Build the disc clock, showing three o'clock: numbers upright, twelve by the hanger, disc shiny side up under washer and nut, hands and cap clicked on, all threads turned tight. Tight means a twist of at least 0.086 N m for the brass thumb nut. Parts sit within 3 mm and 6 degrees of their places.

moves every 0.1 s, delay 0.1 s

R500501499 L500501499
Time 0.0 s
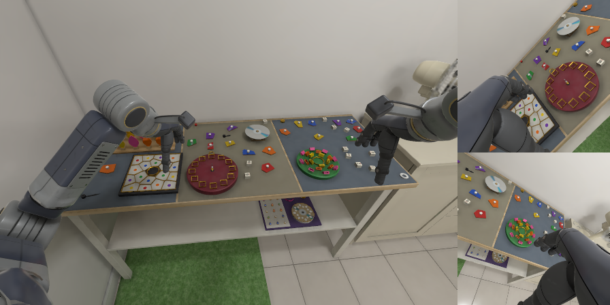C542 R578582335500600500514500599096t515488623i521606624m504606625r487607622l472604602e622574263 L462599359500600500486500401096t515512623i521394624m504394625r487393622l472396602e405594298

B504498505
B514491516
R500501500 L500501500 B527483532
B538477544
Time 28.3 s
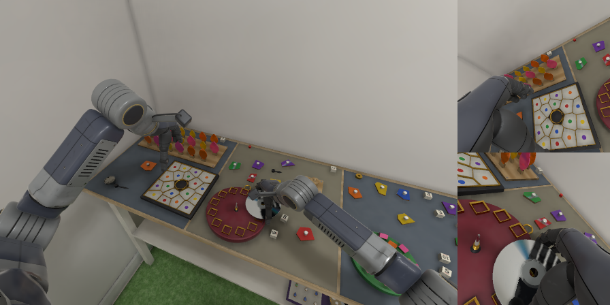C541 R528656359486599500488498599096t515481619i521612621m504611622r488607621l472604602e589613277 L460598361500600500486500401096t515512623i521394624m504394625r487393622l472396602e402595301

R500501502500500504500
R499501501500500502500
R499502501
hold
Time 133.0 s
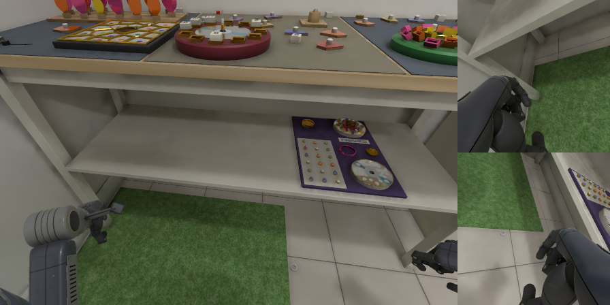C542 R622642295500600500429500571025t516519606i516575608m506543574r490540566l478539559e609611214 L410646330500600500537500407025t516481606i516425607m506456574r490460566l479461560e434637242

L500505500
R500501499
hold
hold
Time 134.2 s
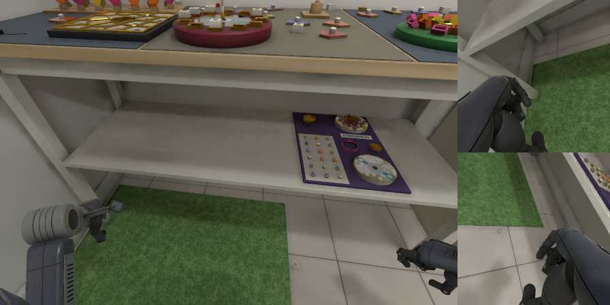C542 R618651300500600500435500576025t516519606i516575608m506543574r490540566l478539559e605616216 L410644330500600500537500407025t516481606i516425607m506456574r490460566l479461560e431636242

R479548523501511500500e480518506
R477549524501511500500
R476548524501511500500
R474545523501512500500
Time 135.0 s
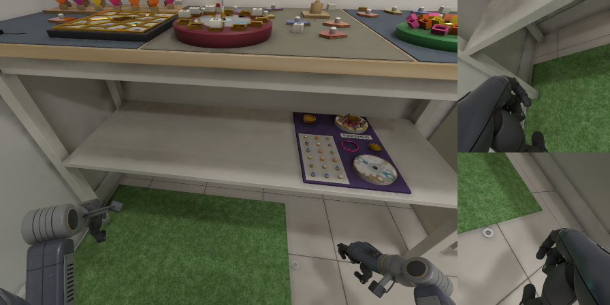C542 R597689320499600501464499593025t516519606i516575608m506543574r490540566l478539559e584632224 L410644330500600500537500407025t516481606i516425607m506456574r490460566l479461560e431636242

R462532518501512500500e476509508
R462530517500512499500
R463529516500512499500
R468527515501510500500
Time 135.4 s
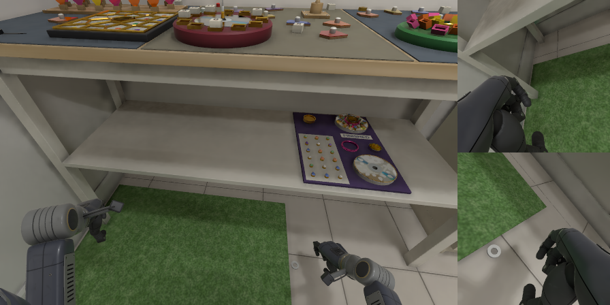C542 R580703328499600501481499598025t516519606i516575608m506543574r490540566l478539559e574636228 L410645330500600500537500407025t516481606i516425607m506456574r490460566l479461560e432636242

R474525512501508500500
R480520509501506500500
R485515507501505500500
R492511505500503500500
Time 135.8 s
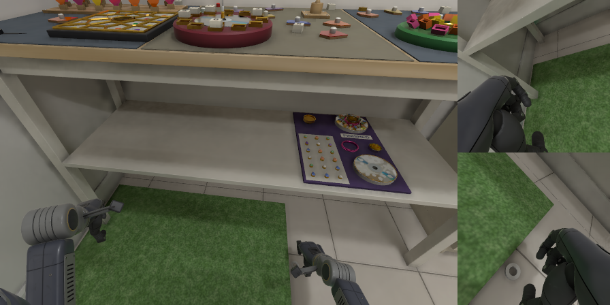C542 R568714333500600502493498600025t516519606i516575608m506543574r490540566l478539559e571637234 L410645330500600500537500407025t516481606i516425607m506456574r490460566l479461560e432636242

R497507502
R499504501500501500500
R500502500
R500501500
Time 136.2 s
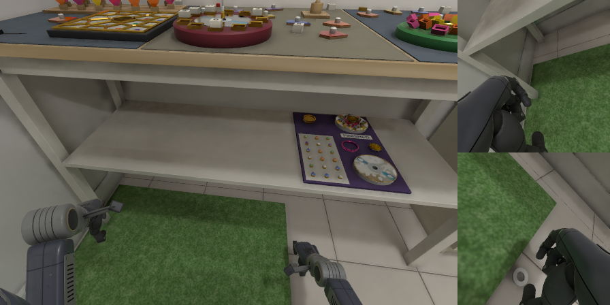C542 R566717334500600502496498600025t516519606i516575608m506543574r490540566l478539559e571637236 L410645330500600500537500407025t516481606i516425607m506456574r490460566l479461560e432636242

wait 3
R500501500
hold
hold
R501506500
R501511500
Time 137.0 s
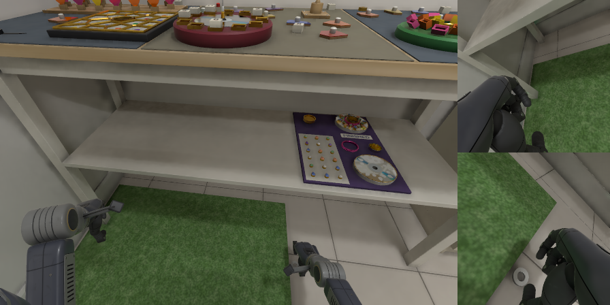C542 R566717334500600502496498600025t516519606i516575608m506543574r490540566l478539559e571637236 L410645330500600500537500407025t516481606i516425607m506456574r490460566l479461560e432636242

R500518501
R501522501
R501518501
R501511501501500500500
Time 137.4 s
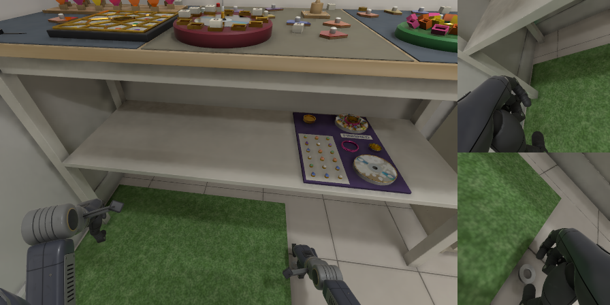C542 R566724334500600501496499600025t516519606i516575608m506543574r490540566l478539559e573636240 L410645330500600500537500407025t516481606i516425607m506456574r490460566l479461560e432636242

hold
R500502500
hold
Rt501508500i501492500
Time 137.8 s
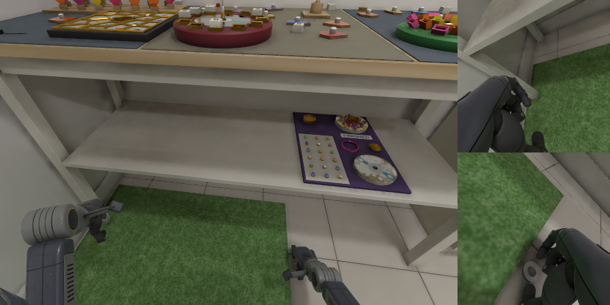C542 R566726334500600502496498600025t516519606i516575608m506543574r490540566l478539559e574635242 L410645330500600500537500407025t516481606i516425607m506456574r490460566l479461560e432636242

Rt501512500i501488500
Ri501488500
Ri501495500
Rt499496499i500498499
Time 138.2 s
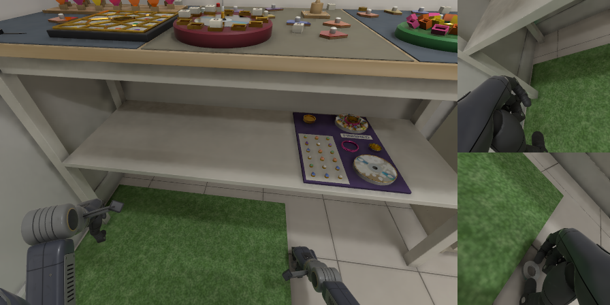C542 R566726334500600502496498600013t517527607i517566609m506543574r490540566l478539559e574635242 L410645330500600500537500407025t516481606i516425607m506456574r490460566l479461560e432636242

Rt500498498i501496497m500500498r500500498l501501498 L500501499
Rt500500498i501496497m500500497r500500497
Rt501504499i501495498m500500497l501501497
Rt500504499m500500497r500500497
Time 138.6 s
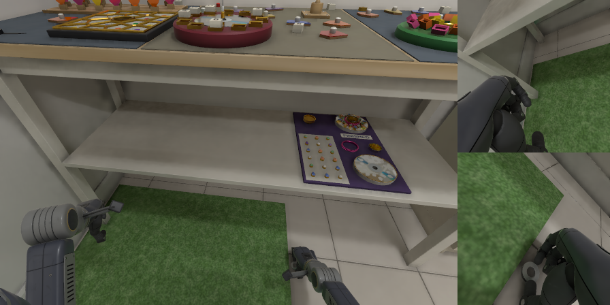C542 R566726334500600502496498600014t517524606i518564607m507543572r490540564l479540557e574635242 L410645330500600500537500407025t516481606i516425607m506456574r490460566l479461560e432636242

Rm500500497r500500497l500500498
Ri501494498m500500497l500500498
Rm500500497r500500497l500500498
hold
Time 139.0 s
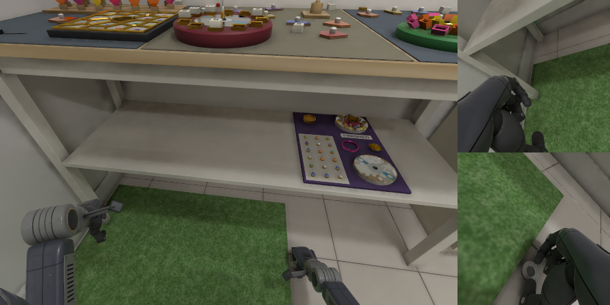C542 R566726334500600502496498600013t517526607i518565608m507544568r490540561l479540555e574635242 L410645330500600500537500407025t516481606i516425607m506456574r490460566l479461560e432636242

R500500500m500500497r500501497l500501498
R500498500
R499496501
R499493501m500501498r500501498l500501498
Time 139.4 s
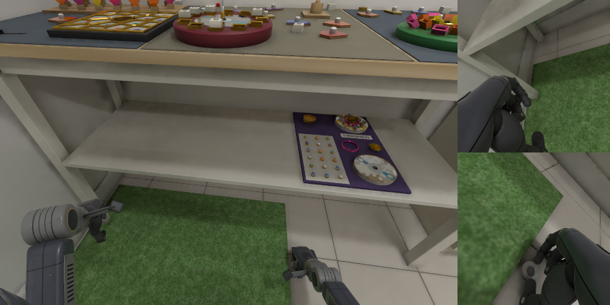C542 R566725334500600502496498600013t517526607i518565608m507544565r490541558l478541553e574636241 L410645330500600500537500407025t516481606i516425607m506456574r490460566l479461560e432636242

R500492500
R501491500
R500491501m500501499r499502499
R500491501
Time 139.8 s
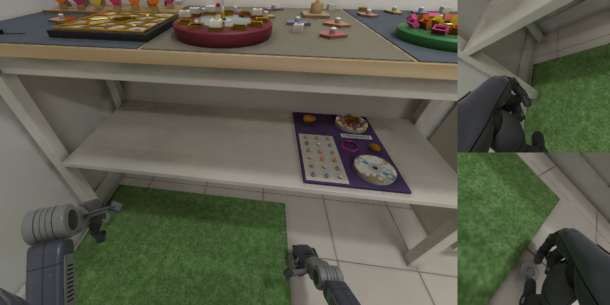C542 R566721334500600502496498600014t517526607i518565608m507545563r490542556l478542551e573636239 L410645330500600500537500407025t516481606i516425607m506456574r490460566l479461560e432636242

R500494500
hold
hold
hold
R502499500500499500500
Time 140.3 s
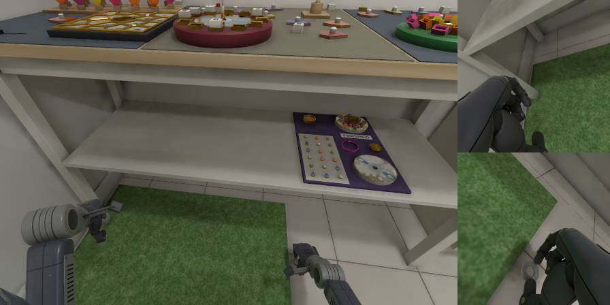C542 R566719334500600502496498600014t517526607i518565608m507545562r490543556l478542551e571637237 L410645330500600500537500407025t516481606i516425607m506456574r490460566l479461560e432636242

R506496498500498500500
R511492496500497500500e506499492
R515488493500495500500
R521483491500493500500
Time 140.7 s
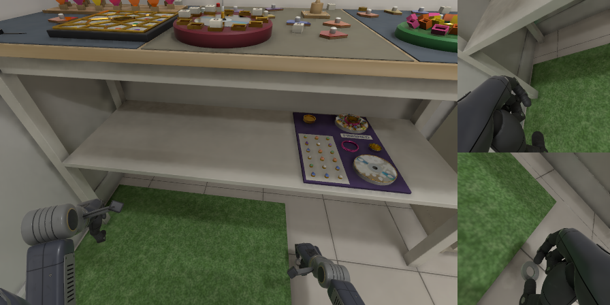C542 R569717333500600502494498600014t517526607i518565608m507545562r490543556l478542551e573636235 L410645330500600500537500407025t516481606i516425607m506456574r490460566l479461560e432636242

R525480489500491500500
R528477486500490500500
R531474485500489501500
R531472484499489501500
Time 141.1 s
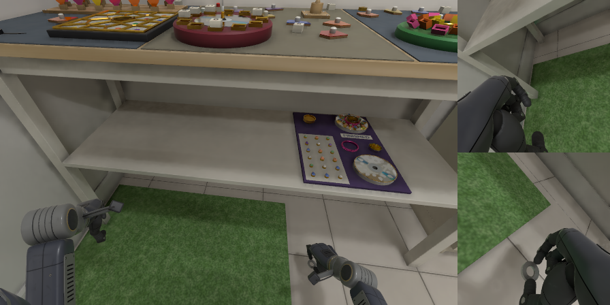C542 R579708328500600502481498598014t517526607i518565608m507545562r490543556l478542551e577635229 L410645330500600500537500407025t516481606i516425607m506456574r490460566l479461560e432636242

R530470484499489500500e525488487
R528467484500490500500e524487487
R525464484500491500500e522487487
R521460484500491500500
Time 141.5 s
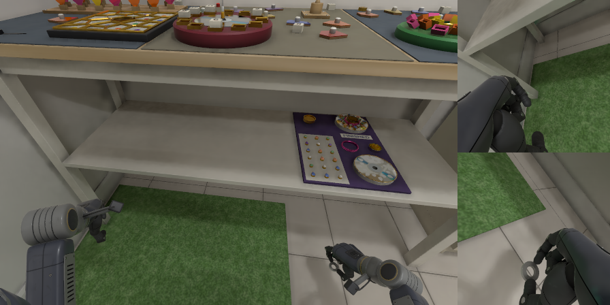C542 R592694321499600502466498594014t517526607i518565608m507545562r490543556l478542551e586631223 L410645330500600500537500407025t516481606i516425607m506456574r490460566l479461560e432636242

R518457483499492500500
R515454483499492500500
R513452483500493501500
R512451483500493501500e521482489
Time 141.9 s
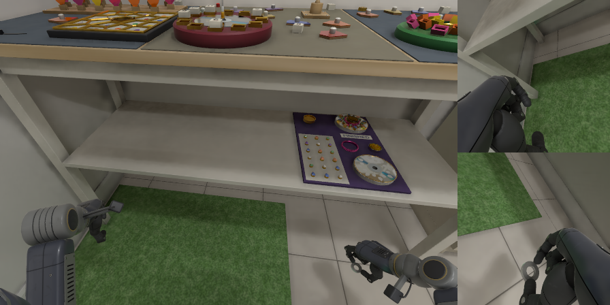C542 R600675314500600502454498589014t517526607i518565608m507545562r490543556l478542551e594625218 L410645330500600500537500407025t516481606i516425607m506456574r490460566l479461560e432636242

R512452483500493500500e523479491
R511456484499493500500e522480493
R510460486499494500500e519482496
R508467489500495500500e515484497
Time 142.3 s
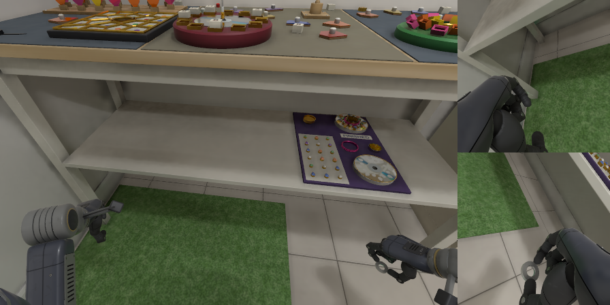C542 R605654307499600502445498583014t517526607i518565608m507545562r490543556l478542551e602618213 L410645330500600500537500407025t516481606i516425607m506456574r490460566l479461560e432636242

R506474491500496501500e512486498
R505483493e509490499
R503490496500499500500t498502498
R501495498
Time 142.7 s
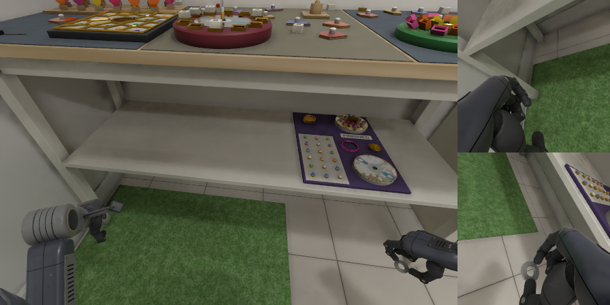C542 R608642303499600501440498580014t517526607i518565608m507545562r490543556l478542551e607613212 L410645330500600500537500407025t516481606i516425607m506456574r490460566l479461560e432636242

hold
R500501500
hold
hold
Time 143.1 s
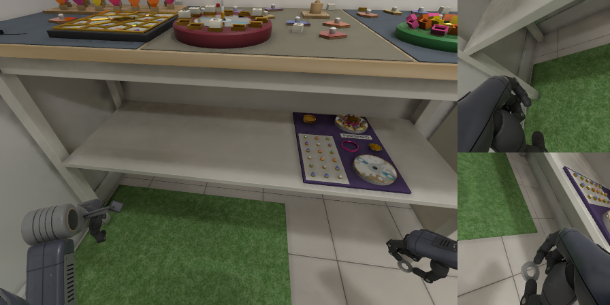C542 R608641302499600502440498580014t516526607i518565608m507545562r490543556l478542551e607612212 L410645330500600500537500407025t516481606i516425607m506456574r490460566l479461560e432636242

R500499500 L500499499
R500496500e502493501 L500496499e496494501
R500492499e502489500 L499493500e497490501
R500490499e502486500 L499491500e497487500
R499487500e502484501 L500488499e497485500
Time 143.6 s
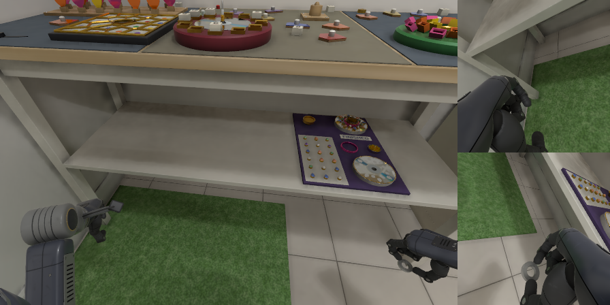C542 R608640302499600502440498580014t516526607i518565608m507545562r490543556l478542551e608612212 L410644330500600500537500407025t516481606i516425607m506456574r490460566l479461560e431636242

R499483500e501481501 L500484499e497482500
R500480500e501479501 L500481499e496479501
R500478499e502477501 L500478500e493478501
R500476499e503476501 L500476500e490477502
